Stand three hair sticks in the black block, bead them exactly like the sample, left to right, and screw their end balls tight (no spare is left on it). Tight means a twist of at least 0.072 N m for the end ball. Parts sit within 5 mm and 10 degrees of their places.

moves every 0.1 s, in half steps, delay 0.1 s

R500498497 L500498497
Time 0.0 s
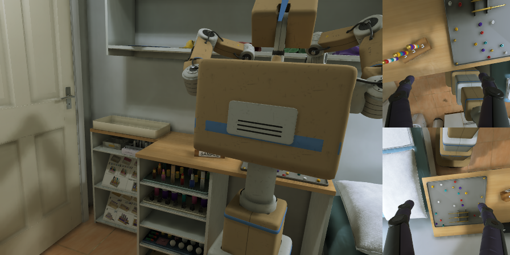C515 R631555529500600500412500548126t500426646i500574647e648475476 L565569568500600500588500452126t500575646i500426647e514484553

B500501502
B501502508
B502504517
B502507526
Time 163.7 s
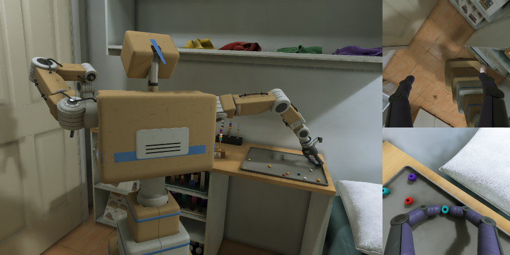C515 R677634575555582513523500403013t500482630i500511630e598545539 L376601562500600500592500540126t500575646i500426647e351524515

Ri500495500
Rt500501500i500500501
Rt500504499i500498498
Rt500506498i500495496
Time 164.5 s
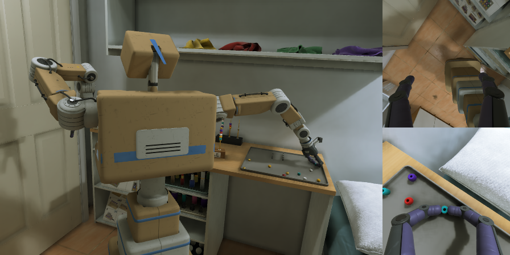C515 R677634575555582513523500403009t500484629i500509630e598545539 L376601562500600500592500540126t500575646i500426647e351524515

Rt500505498
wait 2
R497494497
R497490497
R500484497
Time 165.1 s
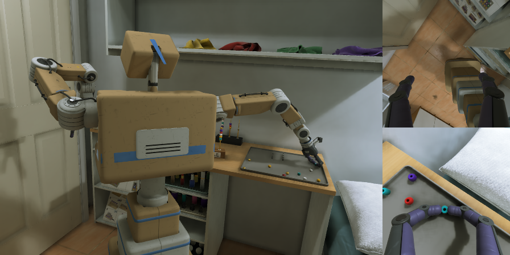C515 R676633575555582513523500403009t500484630i500509630e598544539 L376601562500600500592500540126t500575646i500426647e351524515

R500480497
R499472499
R493464504
R472456520500488500500
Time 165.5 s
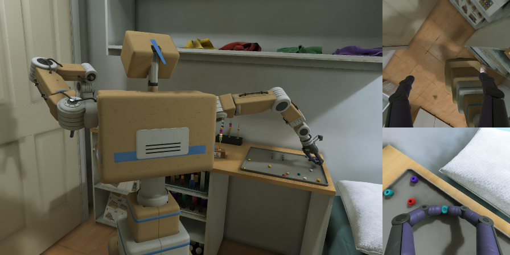C515 R676629575555582513523500403009t500484630i500509630e598541538 L376601562500600500592500540126t500575646i500426647e351524515

R450450537500476500500e496460474
R433452551500468500500
R424458559501462501500
R418464565501460501500
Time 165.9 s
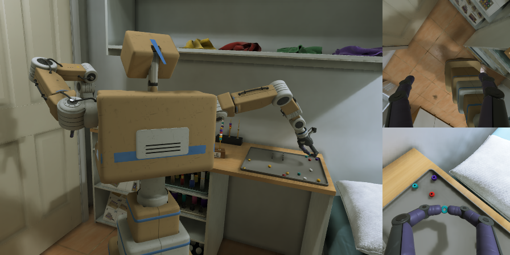C515 R665620584553582522540499408009t500484630i500509630e596532532 L376601561500600500592500540126t500575646i500426647e351524515

R418464565501460501500
R420464563500462503500
R418464565499460501500e493482498
R418464565500460500500
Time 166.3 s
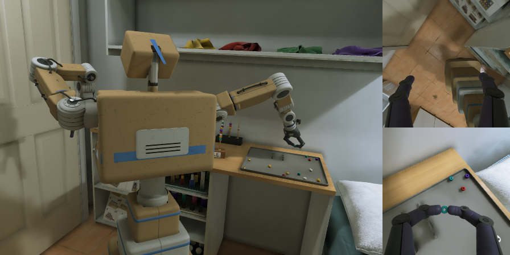C515 R649613598544583535563499423009t500484630i500509630e594526531 L376601562500600500592500540126t500575646i500426647e351524515

R420462566501460501500
R420464563501462501500
R418464565501462501500
R421464562501462501500
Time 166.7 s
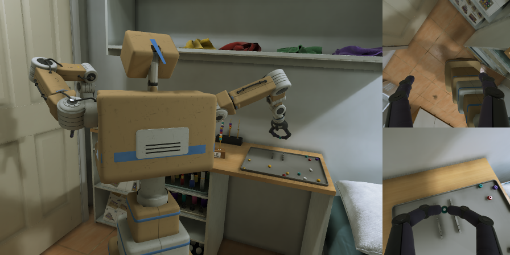C515 R631606612532582546583499444009t500484630i500509630e592522533 L376601562500600500592500540126t500575646i500426647e351524515

R421464562501460501500
R421464562501460501500
R420464563500462500500
R420462563500462500500
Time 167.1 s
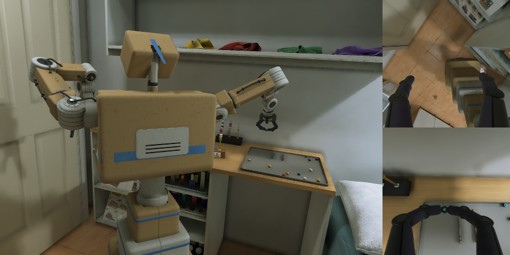C515 R614599626518583553595499469009t500484630i500509630e590520538 L376601562500600500592500540126t500575646i500426647e351524515

R418462565501460501500
R420466563501460501500e490508546
R417470566501460501500
R418476565501462501500
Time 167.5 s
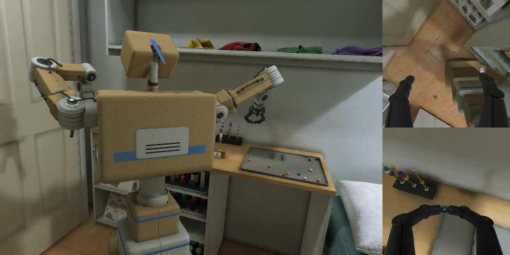C515 R597593640502583556600499497009t500484630i500509630e588521548 L376601562500600500592500540126t500575646i500426647e351524515

R418480565501462501500
R418484562501462501500
R426490555501466501500
R447494539501476501500
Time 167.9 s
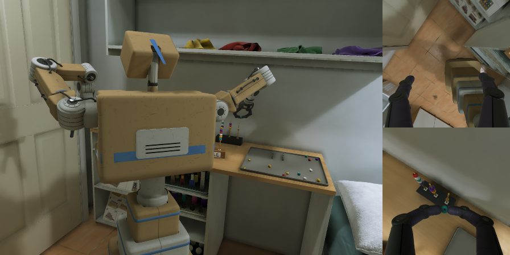C515 R579590654487583554597500524009t500484630i500509630e581521560 L376601562500600500592500540126t500575646i500426647e351524515

R466496525503484500500
R485498510503492500500
R491500502
R496502498
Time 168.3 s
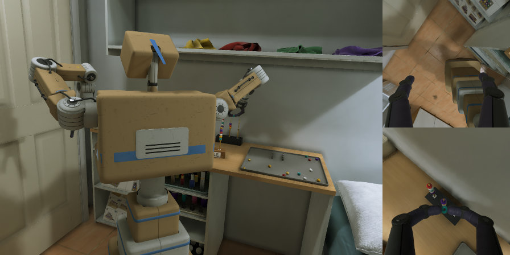C515 R573590659481583553594500534009t500484630i500509630e578521565 L376601562500600500592500540126t500575646i500426647e351524515

R500504497
hold
hold
R499496496
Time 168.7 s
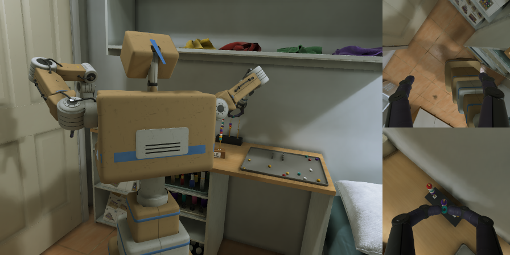C515 R573591660481582553594500534009t500484630i500509630e579522565 L376601562500600500592500540126t500575646i500426647e351524515

hold
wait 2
R494498502
R491498508
R489498515
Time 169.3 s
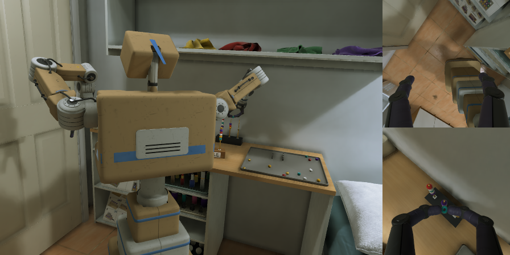C515 R572591661481582553594500534009t500484630i500509630e578522566 L376601562500600500592500540126t500575646i500426647e351524515

R491500516
R492502512
R494502505
R496504501
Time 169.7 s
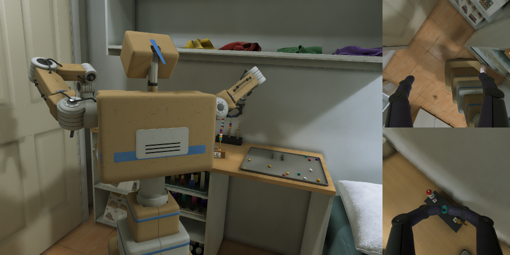C515 R570593664481583553594500534009t500484630i500509630e576523569 L376601562500600500592500540126t500575646i500426647e351524515

R497504500
R499506499
R499510496
R499514496
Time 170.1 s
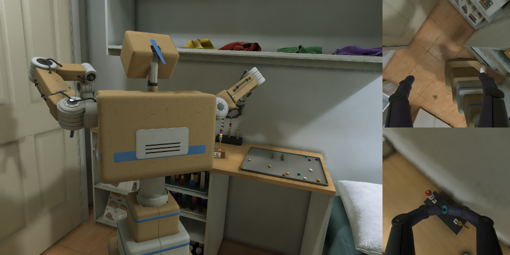C515 R570595664481582553594500534009t500484630i500509630e576524570 L376601562500600500592500540126t500575646i500426647e351524515

R499516496
R499518496
R499520496
R500516497
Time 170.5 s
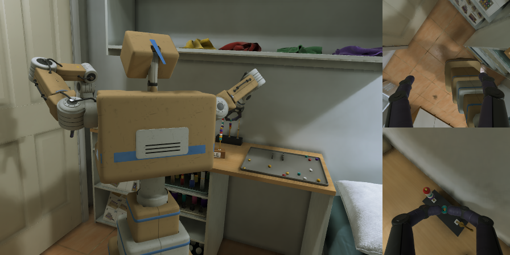C515 R570599664481582553594500534009t500484630i500509630e577526570 L376601562500600500592500540126t500575646i500426647e351524515

R500508497
hold
R499498496
hold
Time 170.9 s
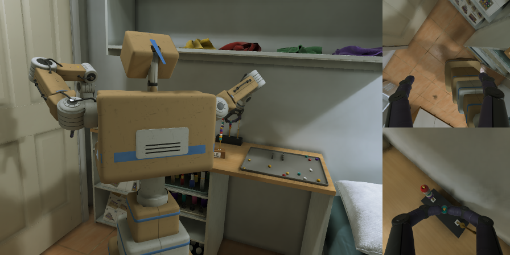C515 R570601664481582553594500534009t500484630i500509630e577527571 L376601562500600500592500540126t500575646i500426647e351524515

hold
hold
Rt500504498i500494497
Rt500501499i500498499
Rt500499500i500501500
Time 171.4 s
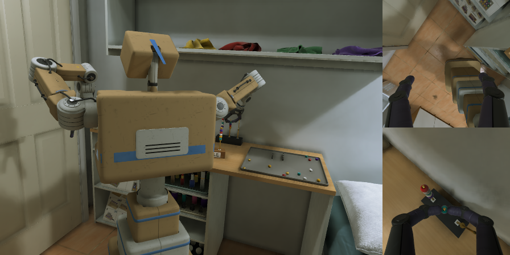C515 R570601664481582553594500534010t500484630i500510630e577527571 L376601562500600500592500540126t500575646i500426647e351524515

Rt500497500i500503500
Rt500495501i500505500
Rt500492500i500511500
Rt500496500i500509500
Rt500500499
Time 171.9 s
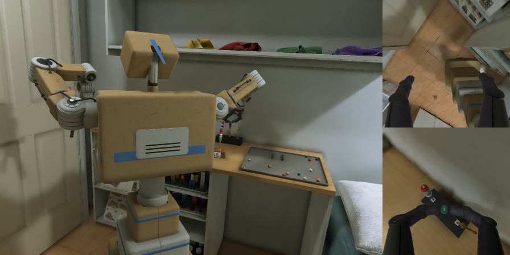C515 R570601664481582553594500534024t500477630i500517630e577527571 L376601562500600500592500540126t500575646i500426647e351524515

Rt500502500
hold
R497492497
R497480497
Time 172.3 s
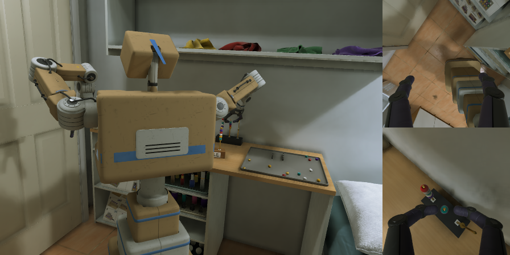C515 R570601664481582553594500534027t500478630i500521630e577527571 L376601562500600500592500540126t500575646i500426647e351524515

R500464494
R505442482500508500500
R511432464500520500500
R521452433499542499500
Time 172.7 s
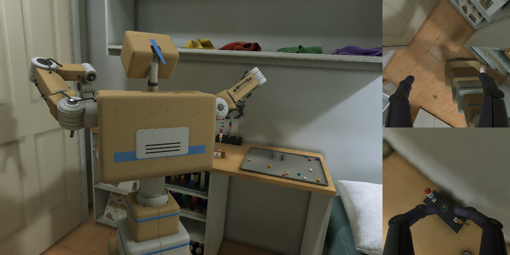C515 R571591661484582555596500528027t500478630i500521630e578521566 L376601562500600500592500540126t500575646i500426647e351524515

R529482407499562499500e537480427
R536506393500572500500e537490430
R536516393499572501500e520488447
R537522395497570500500
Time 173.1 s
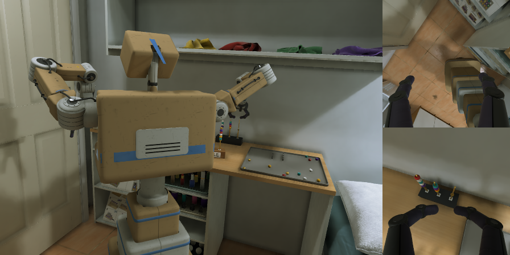C515 R579591642510582556598501481027t500478630i500521630e585517551 L376601561500600500592500540126t500575646i500426647e351524515

R536528393496570498500
R536532396499568499500
R536534396499570499500
R536534399497570500500
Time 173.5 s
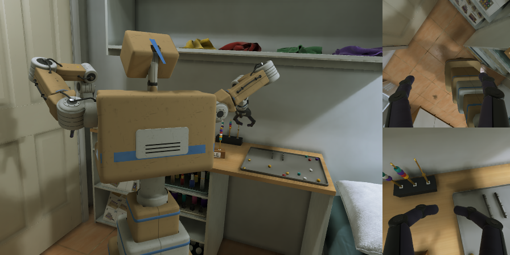C515 R587598620535582545578501437027t500478630i500521630e584514546 L376601561500600500592500540126t500575646i500426647e351524515

R537534397497572500500
R537534397499572499500
R537536395499572499500e474488534
R534534397497570500500e471486534
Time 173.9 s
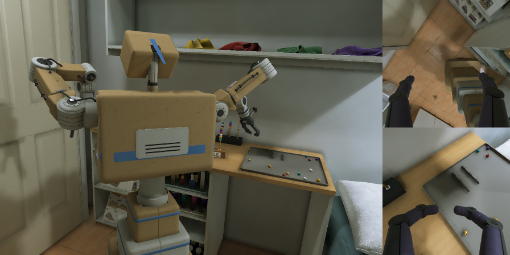C515 R596606599552583522537501407027t500478630i500521630e581512550 L376601562500600500592500540126t500575646i500426647e351524515

R536534396497572500500e483498529
R534534397497570500500
R536534399499568499500
R535536401500566500500
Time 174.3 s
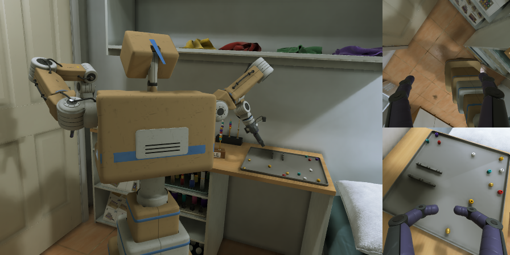C515 R603613577556583493488500401027t500478630i500521630e580513554 L376601562500600500592500540126t500575646i500426647e351524515

R532540407500560500500
R524544428499548501500
R516544451497536500500
R507536475499520499500
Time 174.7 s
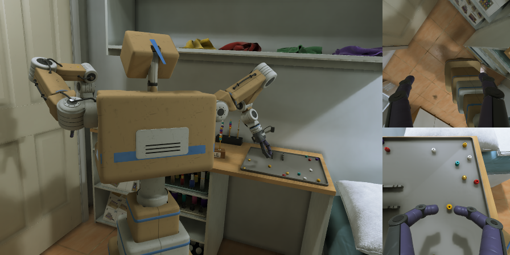C515 R609623562549583473453500412027t500478630i500521630e584520554 L376601561500600500592500540126t500575646i500426647e351524515

R501522489500508500500
R499510496
hold
hold
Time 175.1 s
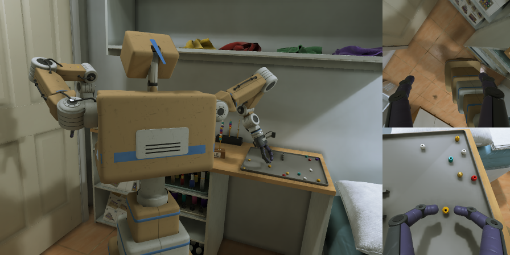C515 R609627561548583472450500413027t500478630i500521630e586523555 L376601562500600500592500540126t500575646i500426647e351524515

hold
hold
hold
R500498500
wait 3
R500502497
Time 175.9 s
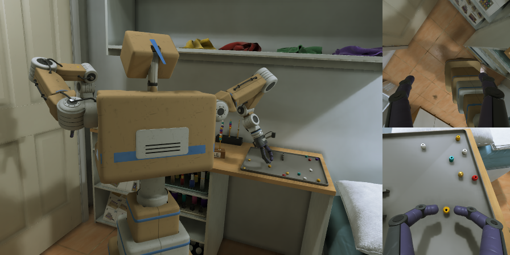C515 R609627561548583472450499413027t500478630i500521630e586523555 L376601562500600500592500540126t500575646i500426647e351524515

R500510497
R499518499
R499520499
R497518497
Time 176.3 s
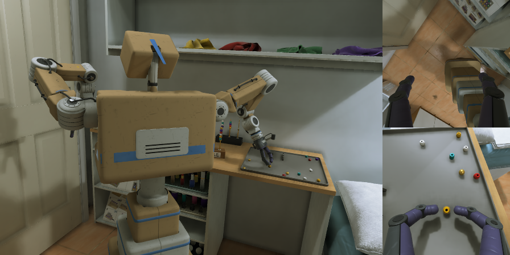C515 R609631561548583471450499413027t500478630i500521630e587527557 L376601562500600500592500540126t500575646i500426647e351524515

R500516497
R500510497
R499504499
hold
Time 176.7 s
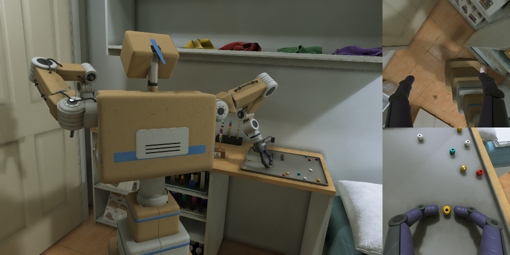C515 R609634561548583471450499413027t500478630i500521630e587529558 L376601562500600500592500540126t500575646i500426647e351524515

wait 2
R500498497t500505500i500495500
hold
Ri500495500
Rt500503500i500495500
